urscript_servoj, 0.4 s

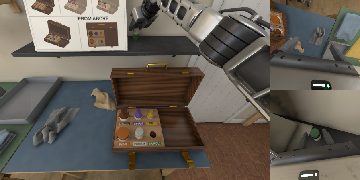R joints 96 -2 -68 26 -103 56 -5, 738 -3 403, 64 39 -66, 52 -85 0, 49. L joints 168 87 -136 120 109 -115 37, 292 386 382, 0 0 -100, -3 100 0, 110. Torso joints 484. Base. Head 0 45. Camera 121 0 559, 71 0 -71, 0 -100 0
servoj([1.6688, -0.0287, -1.1905, 0.4602, -1.7983, 0.9707, -0.0891]) # right
rq_move(142) # right
servoj([2.9272, 1.5251, -2.3813, 2.0865, 1.9059, -2.0116, 0.6404]) # left
rq_move(0) # left
set_torso([0.484])
set_base([0.000, 0.000, 0.0000])
set_head([0.0007, 0.7870])

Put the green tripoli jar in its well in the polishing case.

servoj([1.6716, -0.0513, -1.1862, 0.4160, -1.7930, 0.9606, -0.1131]) # right
set_head([0.0013, 0.7851])
